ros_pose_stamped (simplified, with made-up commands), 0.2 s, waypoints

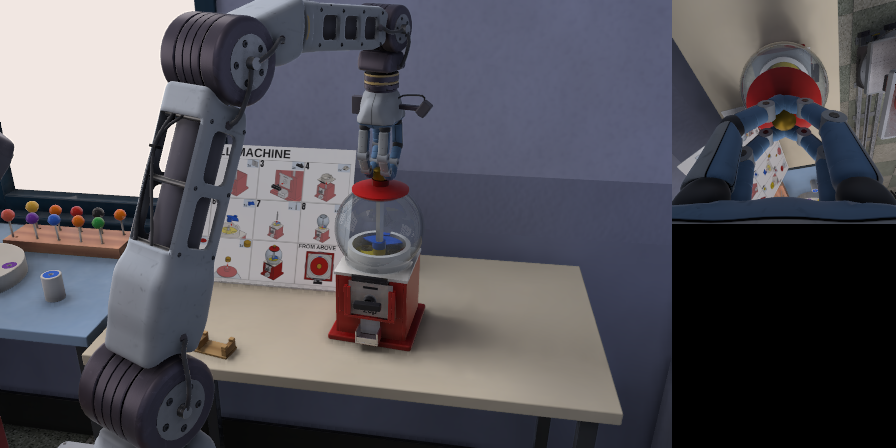R 820 -228 321, 0 0 -100, -97 22 0, 0, tips 19 -4 145, 18 3 144, -18 4 144, -18 -2 144. Base. Camera -308 -373 728, 89 18 -41, 19 -98 -1
pose: {position: {x: 0.8201, y: -0.2275, z: 0.3214}, orientation: {x: 0.624, y: -0.782, z: 0.000, w: 0.002}}
gripper: {position: 0.0000}
thumb: {thumb_x: 0.0191, thumb_y: -0.0035, thumb_z: 0.1447}
index: {index_x: 0.0184, index_y: 0.0029, index_z: 0.1444}
middle: {middle_x: -0.0184, middle_y: 0.0040, middle_z: 0.1441}
ring: {ring_x: -0.0184, ring_y: -0.0024, ring_z: 0.1438}
base: {forward: 0.0000, left: 0.0000, turn_left: 0.000}

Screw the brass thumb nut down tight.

pose: {position: {x: 0.8192, y: -0.2274, z: 0.3228}, orientation: {x: 0.653, y: -0.758, z: 0.001, w: 0.001}}
gripper: {position: 0.0246}
thumb: {thumb_x: 0.0183, thumb_y: -0.0192, thumb_z: 0.1466}
index: {index_x: 0.0184, index_y: 0.0208, index_z: 0.1471}
middle: {middle_x: -0.0184, middle_y: 0.0197, middle_z: 0.1471}
ring: {ring_x: -0.0184, ring_y: -0.0199, ring_z: 0.1470}
base: {forward: 0.0000, left: -0.0001, turn_left: 0.000}
